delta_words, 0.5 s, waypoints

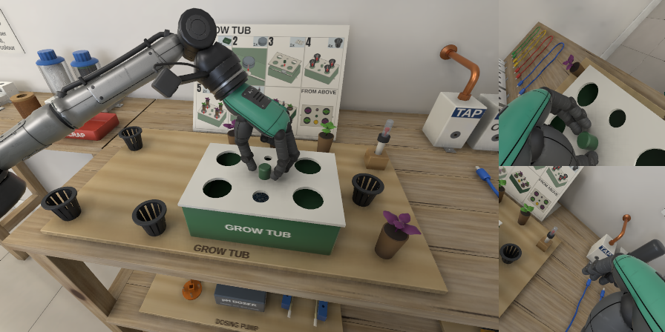R 358 99 191, 0 100 0, 10 0 100, 96, tips 15 -12 123, 21 106 124, 4 106 125, -13 107 122, -28 104 102. L 21 268 322, 4 100 0, -92 4 39, 29, tips 15 -25 124, 24 -68 125, 6 -69 126, -10 -41 57, -22 -41 52. Base. Head 6 29. Camera 390, -1 63 77, 100 2 0

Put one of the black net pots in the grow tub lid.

R right 0 L left 16 up 27 near 3 ccw 6 open 15t500509500i500490500m500490500r500501506l502502506 B500500500
